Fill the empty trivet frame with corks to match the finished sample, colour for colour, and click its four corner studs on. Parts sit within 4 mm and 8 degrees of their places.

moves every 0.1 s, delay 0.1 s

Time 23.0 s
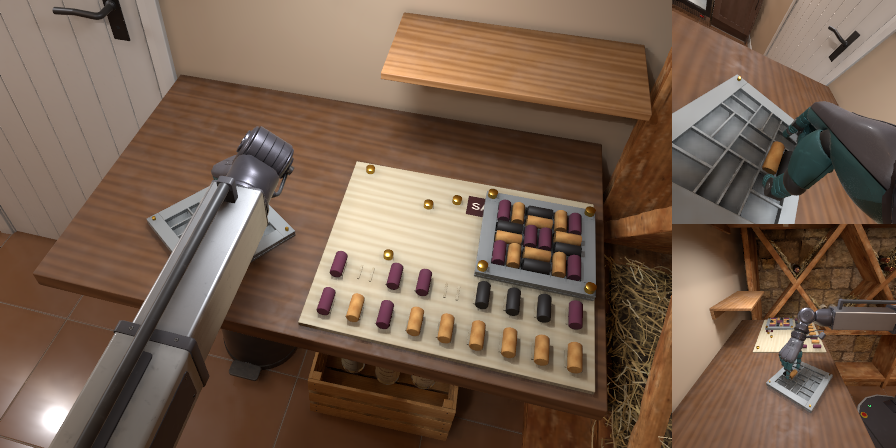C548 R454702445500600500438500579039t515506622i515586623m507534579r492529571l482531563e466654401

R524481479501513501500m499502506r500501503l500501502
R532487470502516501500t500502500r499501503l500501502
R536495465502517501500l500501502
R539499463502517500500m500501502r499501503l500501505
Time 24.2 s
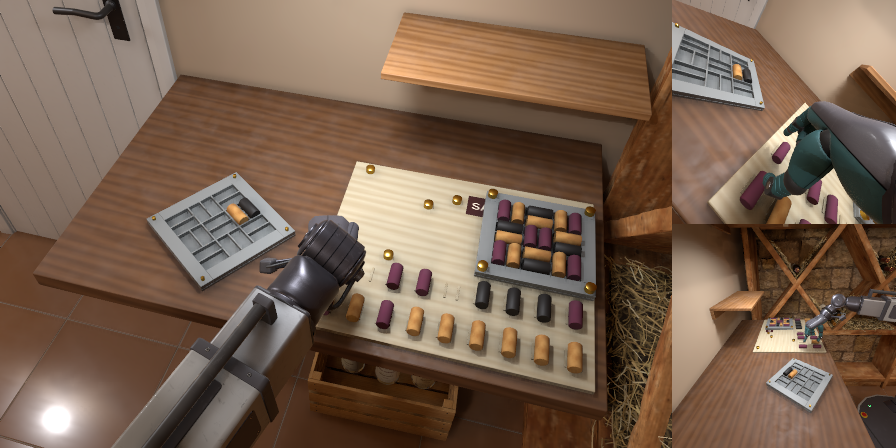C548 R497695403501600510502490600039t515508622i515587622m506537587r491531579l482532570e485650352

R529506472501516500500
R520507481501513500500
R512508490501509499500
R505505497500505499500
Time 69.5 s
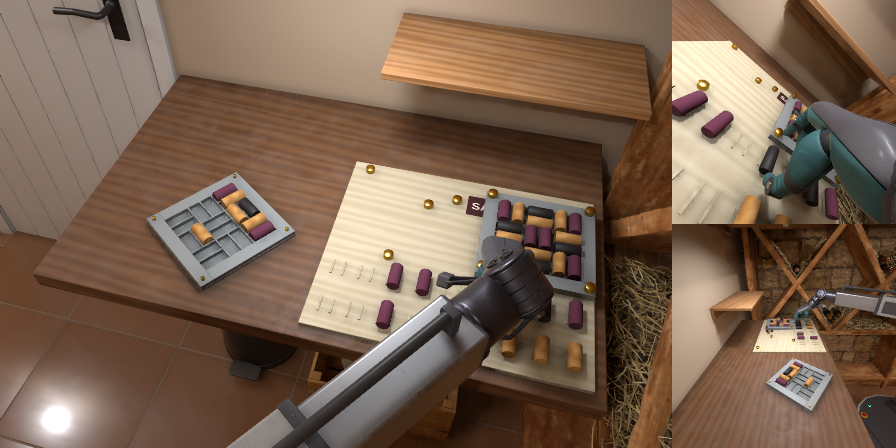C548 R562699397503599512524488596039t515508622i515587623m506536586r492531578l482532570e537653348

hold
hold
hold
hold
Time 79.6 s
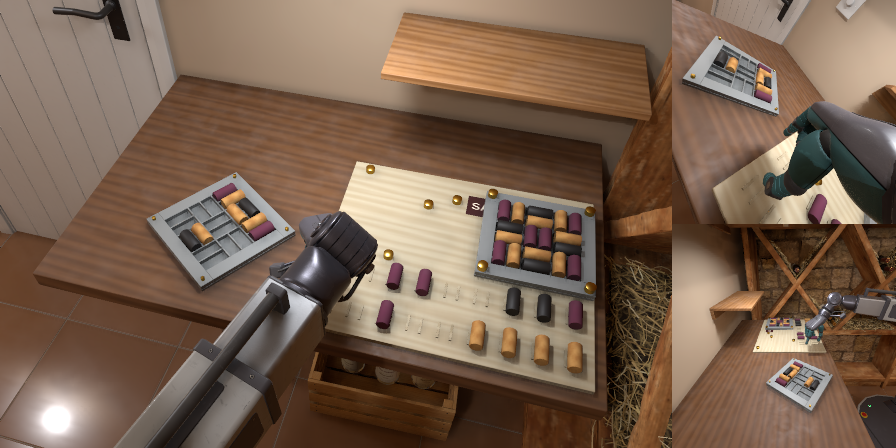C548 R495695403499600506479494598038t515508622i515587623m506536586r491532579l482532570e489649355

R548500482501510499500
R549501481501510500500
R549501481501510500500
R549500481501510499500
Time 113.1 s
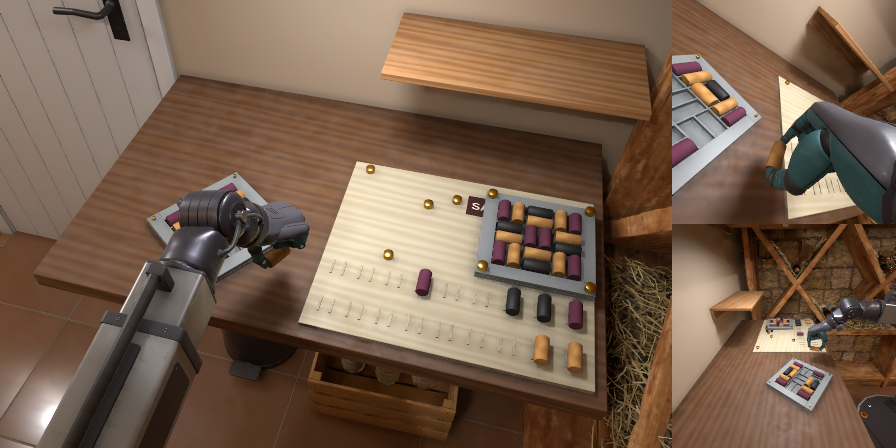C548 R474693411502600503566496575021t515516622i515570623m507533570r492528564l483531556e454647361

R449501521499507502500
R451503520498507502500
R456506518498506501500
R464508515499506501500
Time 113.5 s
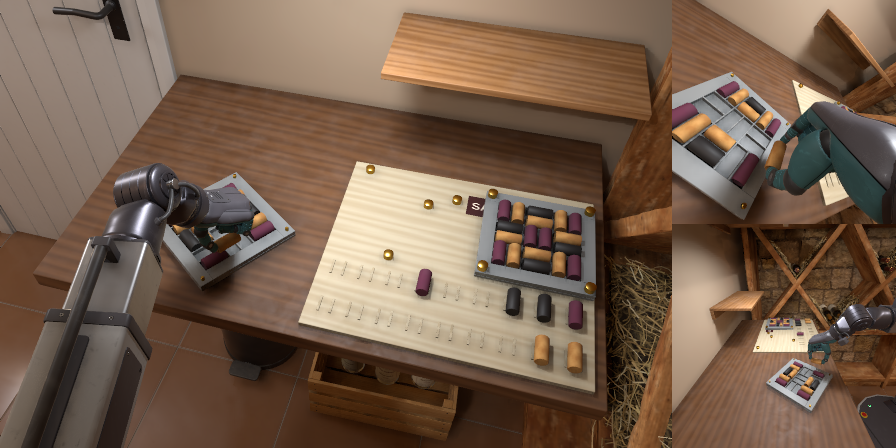C548 R453694420501600501573499568021t515516622i515570623m507533570r492528564l483531556e435647371

R475510511499505501500
R486511507499503501500
R495507503
R499502501500501501500
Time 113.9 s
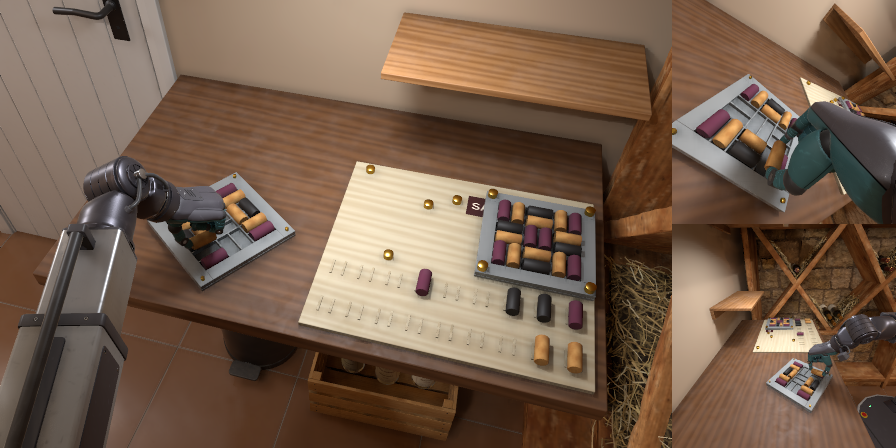C548 R443698423500600500578500563021t515516622i515570623m507533570r492528564l483531556e424649378

R501500500
R501500500500500500500
R501501500
R502506501500499500500
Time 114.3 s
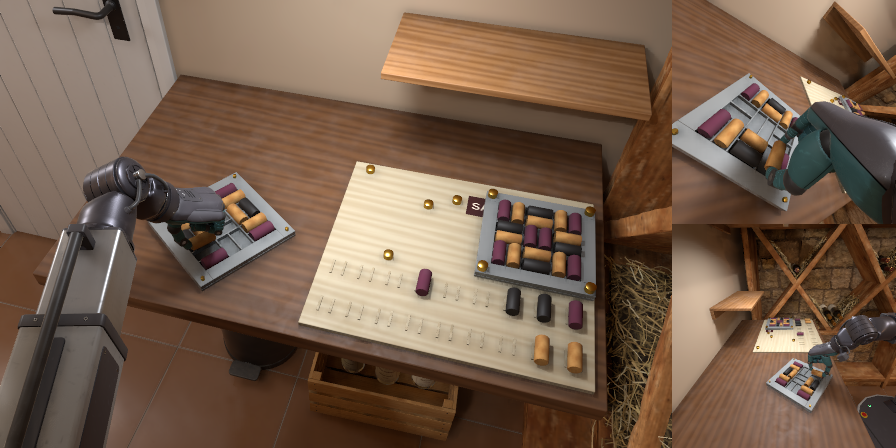C548 R443698423500600500578500563021t515516622i515570623m507533570r492528564l483531556e424650378

R503512502
R502513502500499500500
R501511501
R501508500
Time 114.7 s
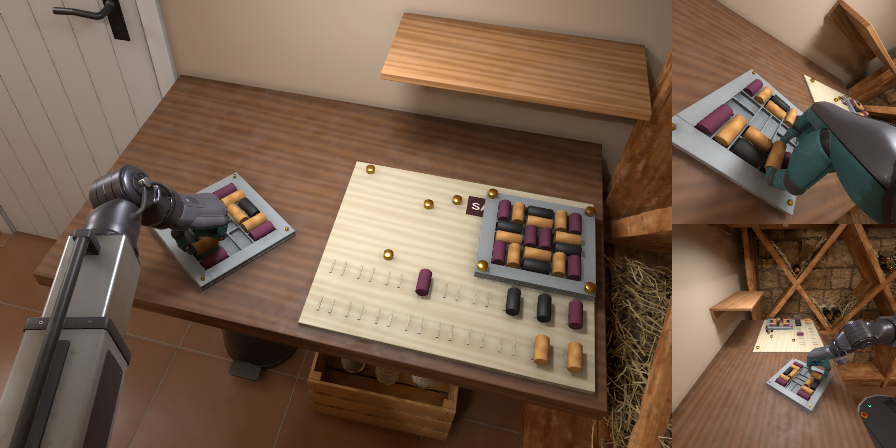C548 R444703424500600500577500564021t515516622i515570623m507533570r492528564l483531556e425653378

R501506500
hold
hold
hold
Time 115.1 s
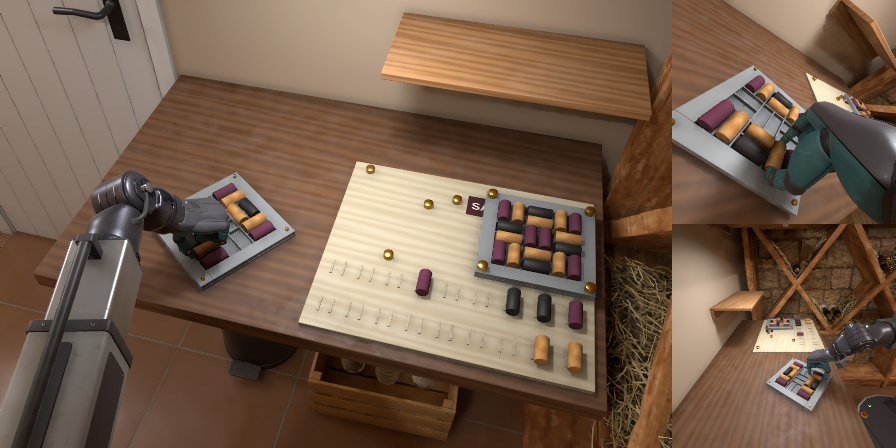C548 R444705424500600500577500564021t515516622i515570623m507533570r492528564l483531556e425655378

hold
hold
R501500500
R502500500
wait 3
R500501501t500507499i501494499r500500499
Rt500501500i500499500r500500501
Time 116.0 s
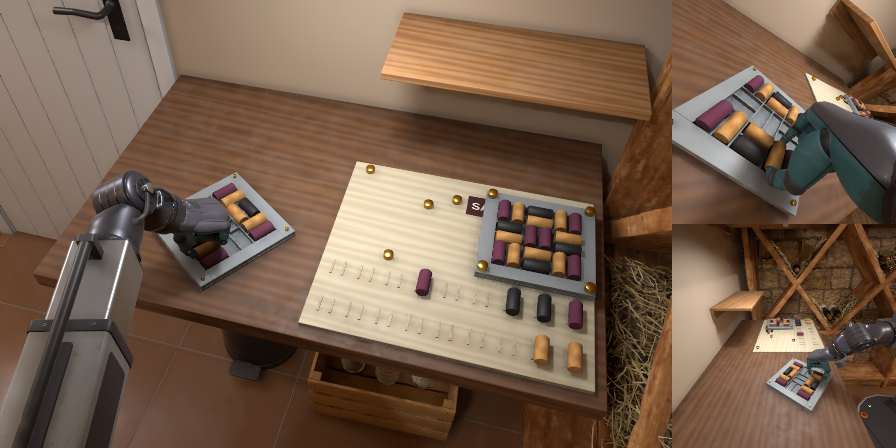C548 R444705423500600500577500564021t515516622i515570623m507533570r492528564l483531556e425655378

R501501500t500499500i500501500r499500500
Rt500499500r500500499
Rt500499500i500501500r500500499
Rt500499500
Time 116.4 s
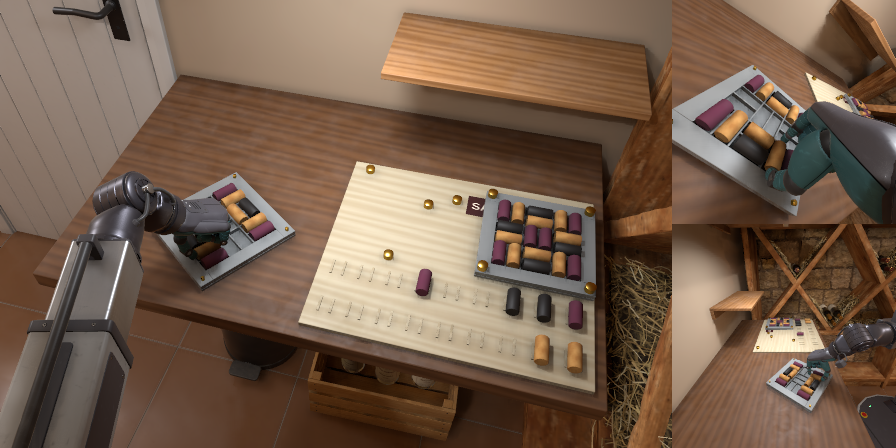C548 R444705423500600500577500564023t515514622i515572623m507533570r492528564l483531556e425656378

Rt500495500i500505500m500500501r500500501l500500501
R500498501t500493500i500511500m500502505r500501506l500501505
R500490501t500492500i500513500m500501510l500499507
R503481500t500496500m500502512r499503507l500501507
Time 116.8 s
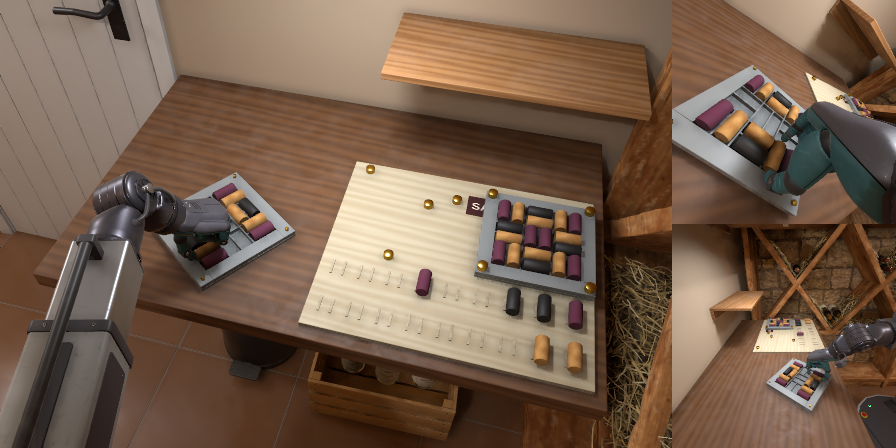C548 R444705423500600500577500564030t515510622i515577623m507533572r492528566l482531558e425655378

R517479496500497499500t500499500r499502507
R533483493501495499500t500502500i500502500m500502504r499502506l500501503
R544490490501494500500m499502504r500501505l500501502
R550495489501493499500l500501506
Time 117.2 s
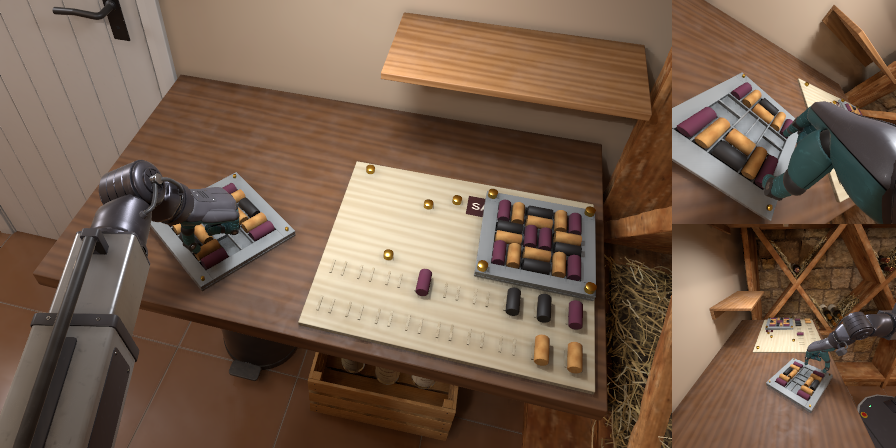C548 R451697422501600501575499567039t515506622i515586623m507535583r491531575l482531564e431649376

R552498488501493499500
R552500488502494499500m500500502
R553500488502494499500
R552500488501494499500
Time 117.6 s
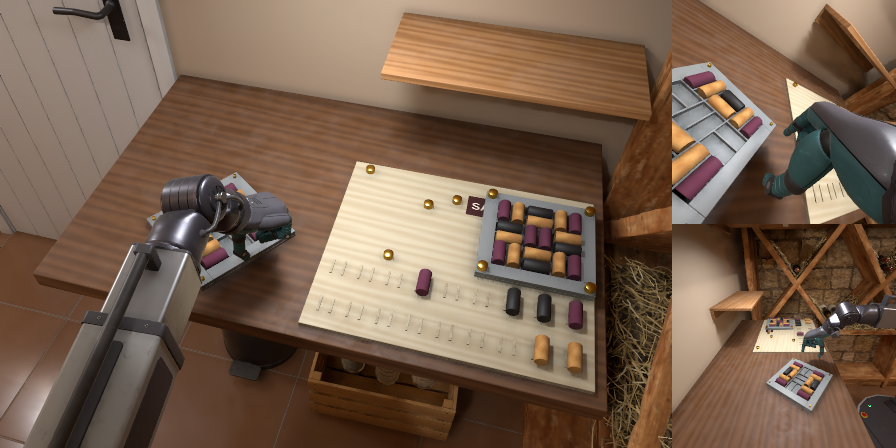C548 R472695417501600502568497574039t515508622i515587623m506536586r491532578l482532570e450648369

R552500489501494499500
R552500489501493499500
R552500488501493499500
R551500488502494499500
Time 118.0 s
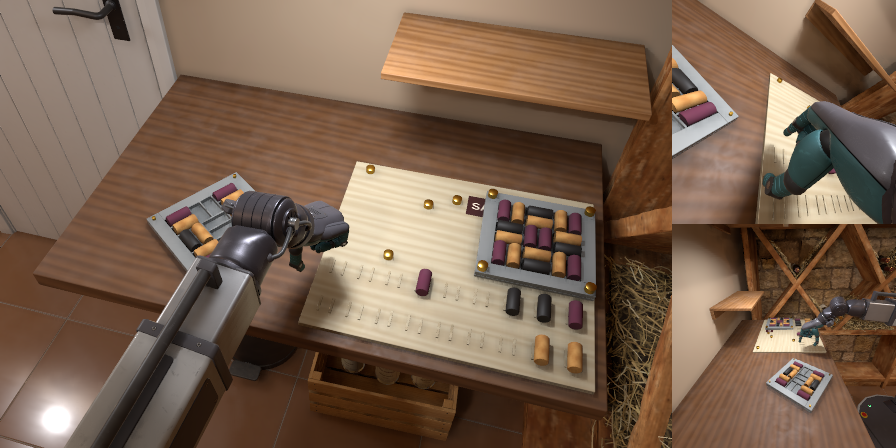C548 R495695412502600504560496580039t515508622i515587623m506536587r491532578l482532570e470649363

R552500488502494498500
R552500488501494498500
R552500488501494499500
R551500489501494499500
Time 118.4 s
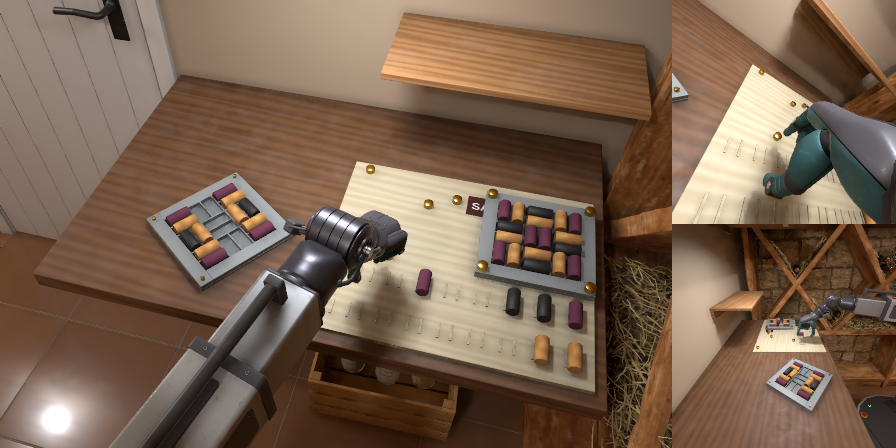C548 R517695406503600506551493585039t515508622i515587623m506536587r491532578l482532570e491649357

R551500489501494499500
R552500488501494499500
R551500488501494499500
R551500488501493499500
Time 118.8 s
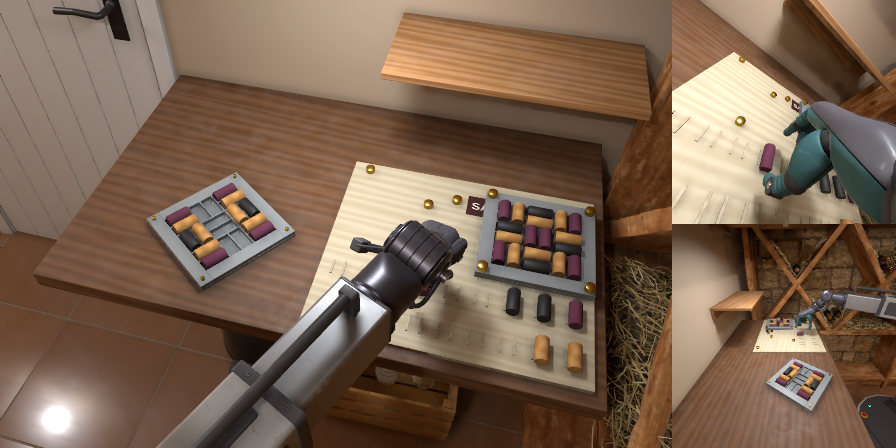C548 R539695401503600508543492590039t515508622i515587623m506536587r491532578l482532570e512650353

R552501489501493499500
R551502489501494499500
R546503490502494499500
R538505491501494499500
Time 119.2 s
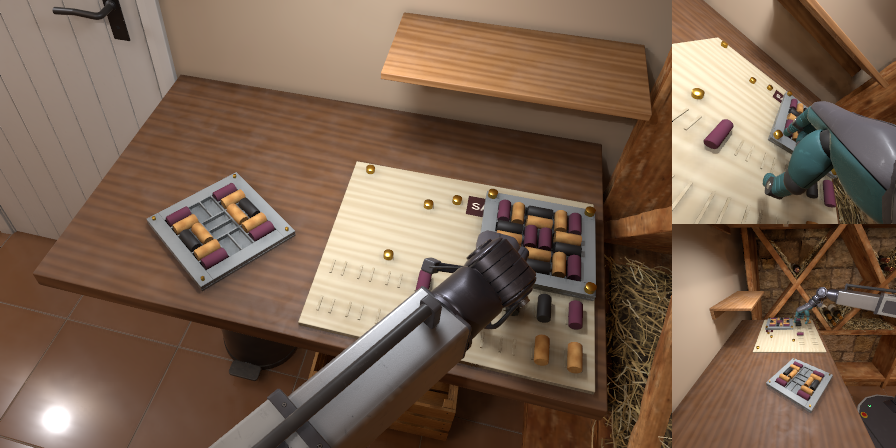C548 R561696396503599510534490594039t515508622i515587623m506536587r491532578l482532570e534650349

R527507494501495499500
R516507496501497499500
R506505499
R502502500
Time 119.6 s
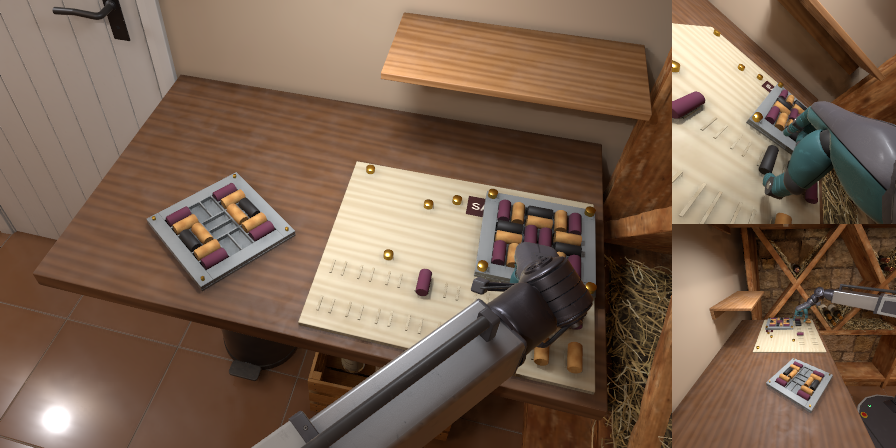C548 R574698393503599512526488596039t515508622i515587623m506536587r491532578l482532570e548653346

hold
hold
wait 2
R498500501
hold
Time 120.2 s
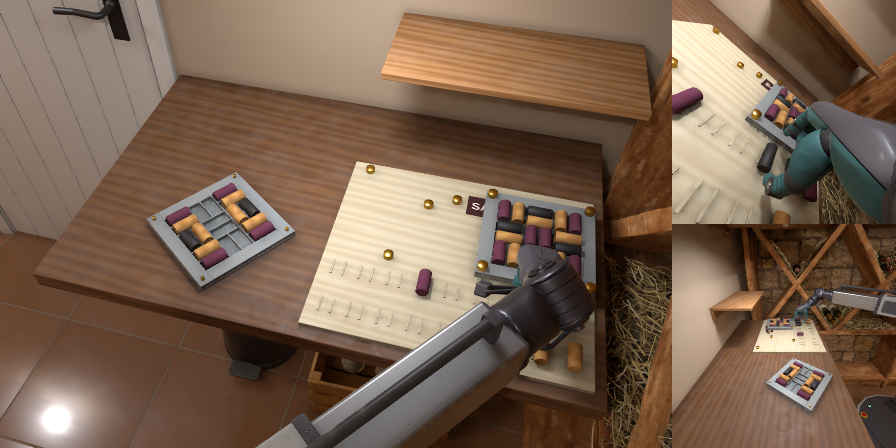C548 R574699393503599512526488596039t515508622i515587623m506536587r491532578l482532570e548653345

hold
hold
R499505501500499500500t500502500i500496500
R499510501t500504500i500495500
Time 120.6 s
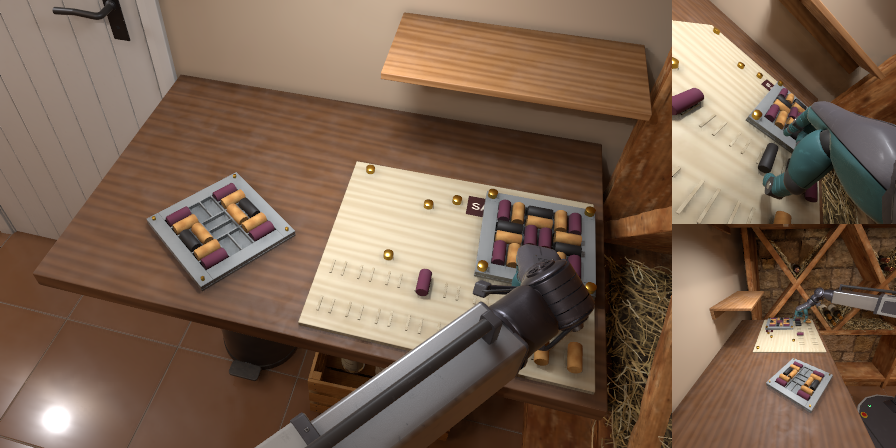C548 R574699393503599512526488596039t515508622i515587623m506536587r491532578l482532570e548653345

R500512501
R500512501i500498500
R499509501
R499506501t501501500
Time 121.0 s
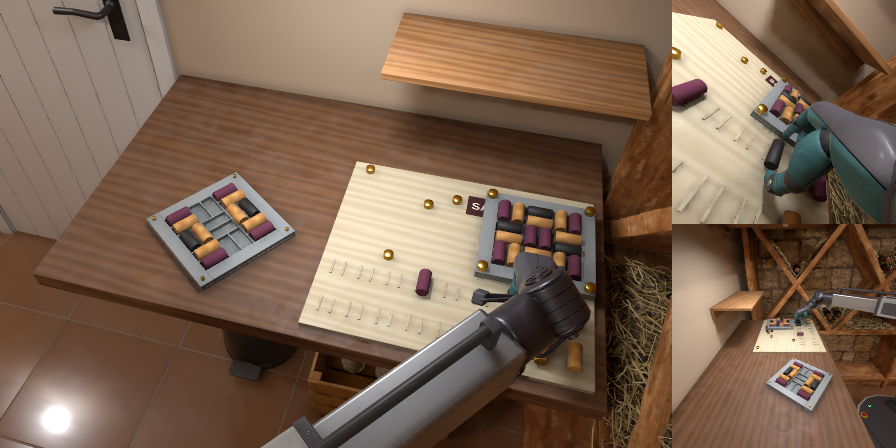C548 R574704393503599512526488596032t515512622i515582623m506536587r491532578l482532570e548657345

Rt501499500i500497501
Rt500501500i499500500
Ri499500500
Ri500501500
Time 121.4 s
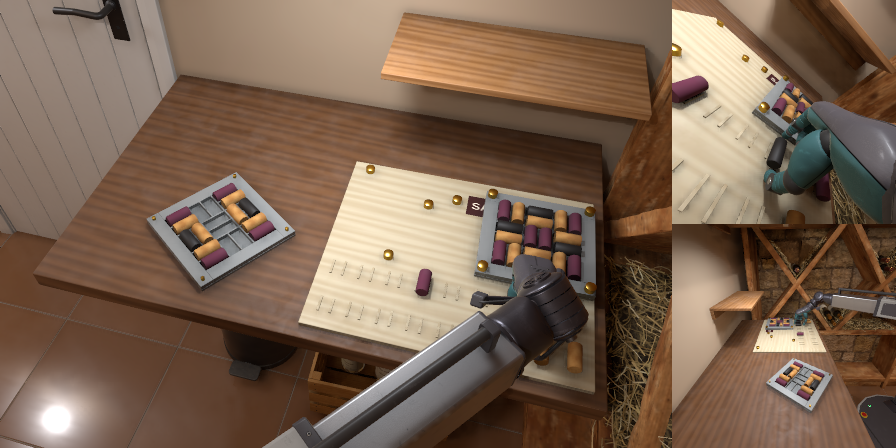C548 R574705393503599512526488596031t515512622i515581623m506536587r491532578l482532570e548659345

Rt500501500i500502500
R499501500t500504500i500498500
R499502500t500508500i500494500
R500501501t500511500i500491500
Ri500491500
